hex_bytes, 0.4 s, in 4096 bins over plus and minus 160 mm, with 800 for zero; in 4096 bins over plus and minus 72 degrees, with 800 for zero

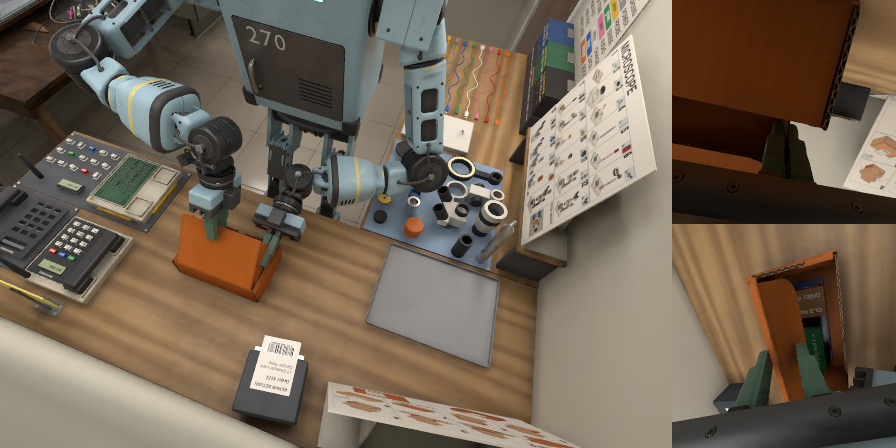R -212 663 394, -14 94 -33, 33 35 88, 28. L -117 720 348, -34 22 -91, 94 1 -35, 2. Base. Camera 1612, 6 85 53, 100 -7 0

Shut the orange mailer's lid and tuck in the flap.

7F47E28377B57FB801BFA800800800800800800FFF800800800
